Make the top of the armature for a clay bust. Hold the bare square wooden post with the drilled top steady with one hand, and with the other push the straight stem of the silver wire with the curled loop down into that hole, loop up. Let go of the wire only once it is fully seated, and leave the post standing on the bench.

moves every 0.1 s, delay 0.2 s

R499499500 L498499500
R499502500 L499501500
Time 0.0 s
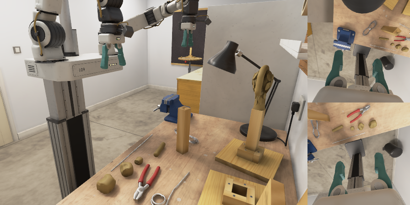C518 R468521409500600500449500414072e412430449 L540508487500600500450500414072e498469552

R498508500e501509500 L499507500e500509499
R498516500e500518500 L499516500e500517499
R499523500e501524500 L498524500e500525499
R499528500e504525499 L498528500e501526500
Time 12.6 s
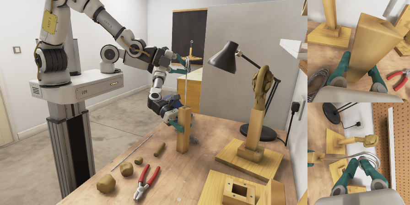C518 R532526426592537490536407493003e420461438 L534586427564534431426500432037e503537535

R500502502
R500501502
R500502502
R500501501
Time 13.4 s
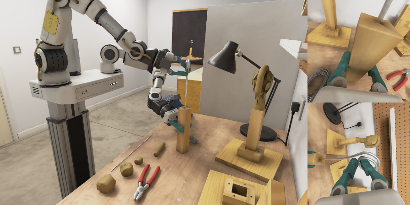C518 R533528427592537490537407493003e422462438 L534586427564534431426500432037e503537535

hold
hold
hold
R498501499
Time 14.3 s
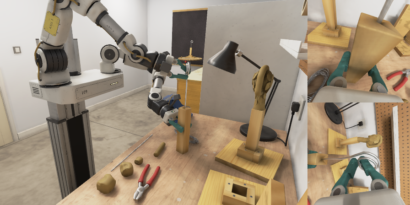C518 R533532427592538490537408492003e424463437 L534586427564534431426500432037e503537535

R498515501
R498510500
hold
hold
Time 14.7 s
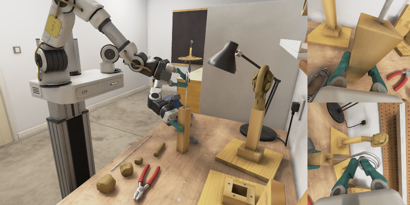C518 R533539427592537490537407492003e427466434 L534586427564534431426500432037e503537535

hold
R500502501
R500498501
R500497500
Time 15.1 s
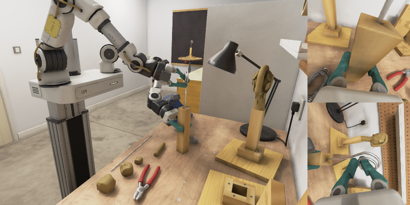C518 R532539427592537490536407492003e427466434 L533586427564534431426501432037e503537535

hold
hold
R498497501
hold
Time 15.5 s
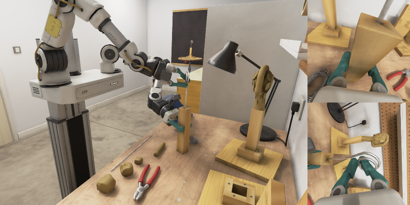C518 R533539426592538490538408492003e427466434 L534586427564534431426500432037e503537535

R499497501500500499516
R500498500
hold
hold
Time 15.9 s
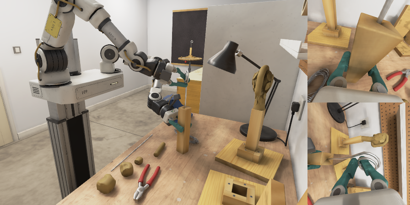C518 R533539427592538490537408492003e427466434 L534586427564534431426500432037e503537535

R498498501
R497498501
R491496501
R482492502
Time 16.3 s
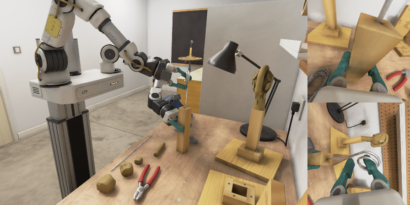C518 R533539426592538490537407492022e427466434 L534586427564534431426500432037e503537535

R472487503
R463484505
R467486504
R480492502
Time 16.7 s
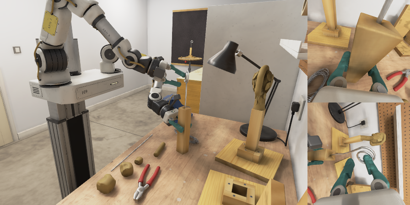C518 R525535427592537490537407492022e422462436 L534586427564534431426500432037e503537535

hold
hold
hold
L499499501500500500523
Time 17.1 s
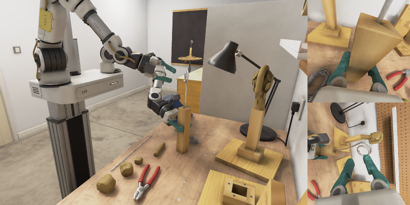C518 R519532428592538490537407492022e415458440 L533586427564534431426500432037e503537535

hold
hold
L499499500
hold
hold
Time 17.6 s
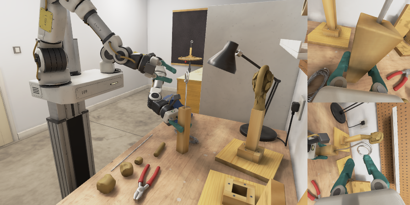C518 R519533428592538490537407492022e415458440 L534586427564534431426500432042e503537535

R497499499 L497498502
R489494493 L490494510
R479488484 L480489521
R471483477 L471484531e499492530
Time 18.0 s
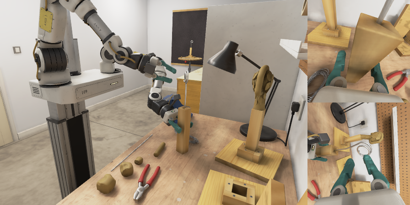C518 R519533428592538490537407492022e415458440 L533586427564534431426500432060e503537535

R468483475 L466481536e497492535
R473486479 L466481535
R481490484 L471484531
R491495491 L482491519
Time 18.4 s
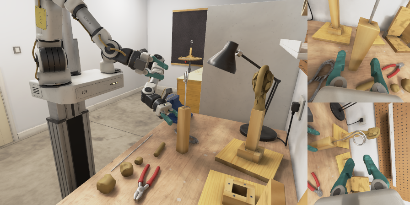C518 R509527420592537490537407492022e406454444 L524580438563535431426500432060e503534546

R496498496 L493496508
R499499499
hold
hold
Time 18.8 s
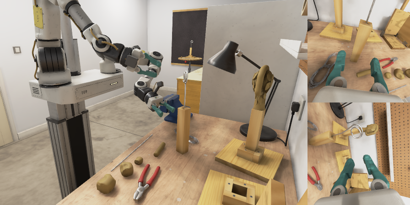C518 R504525416592538490537407492022e403454446 L516576446563534431426500432060e502531553

hold
hold
hold
L498499500
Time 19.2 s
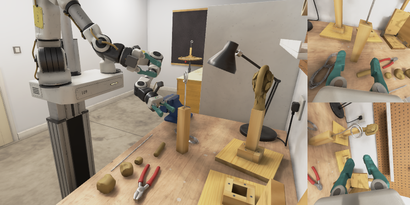C518 R504525416592538490537407492022e403453447 L516576446564534431426500432060e502531553

R498499501
hold
hold
hold
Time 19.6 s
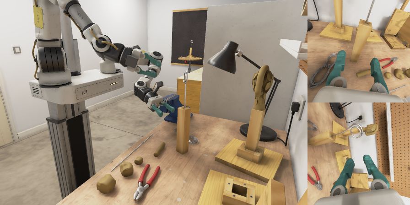C518 R504525416592538490537407492022e403453447 L516576446564534431426500432060e502531553

R499499500
hold
hold
hold
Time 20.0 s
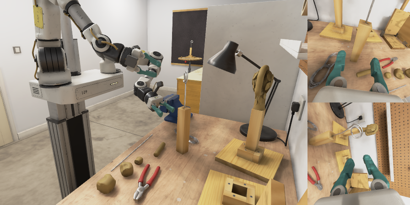C518 R504525416592538490537407492022e403453447 L516576446564534431426500432060e502531553

hold
hold
hold
hold
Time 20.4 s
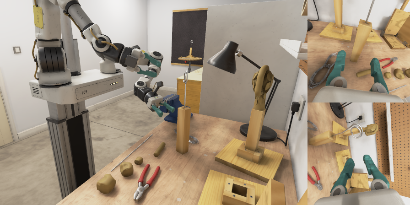C518 R504525416592538490537407492022e403453447 L516576446564534431426500432060e502531553

done
